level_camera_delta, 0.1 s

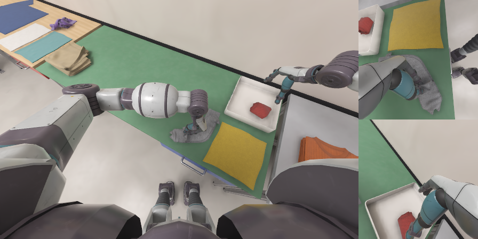R 482 489 423, 0 100 0, -1 0 100, 119, tips 21 -14 152, 30 128 154, 6 130 155. L 49 655 259, -55 83 -3, -83 -56 -3, 0, tips 22 -48 153, 31 -66 156, 5 -61 153. Base. Head 0 63. Camera 1514, 0 89 45, 100 0 0

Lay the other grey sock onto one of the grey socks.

R500500500500500500500t500501500i500500500m500500500 L510503500500500513500t504468486i497526488m501508495 B500500500
